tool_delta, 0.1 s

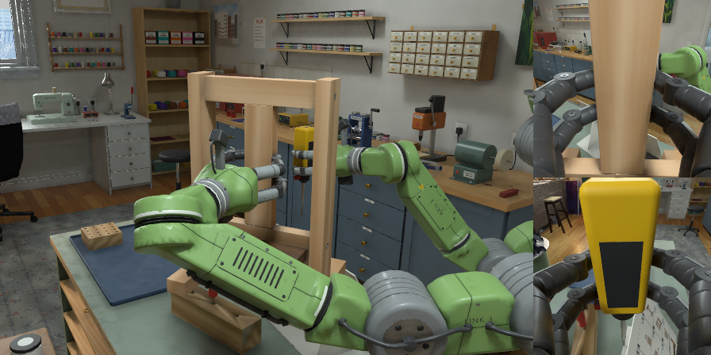R 93 276 1114, -68 17 72, 73 0 69, 34, tips 19 -25 145, 18 25 145, -18 25 145, -18 -25 145. L -10 205 767, 41 -5 91, 91 1 -41, 42, tips 19 31 143, 18 -28 144, -18 -27 144, -18 31 145. Base. Camera 747, 0 28 96, 100 -2 0

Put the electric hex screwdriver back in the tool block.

R501500500500500500485t500544474i499441448m499441449r499559455 L502500500500500500485t499452473i500559457m499558457r500437455 B514524488
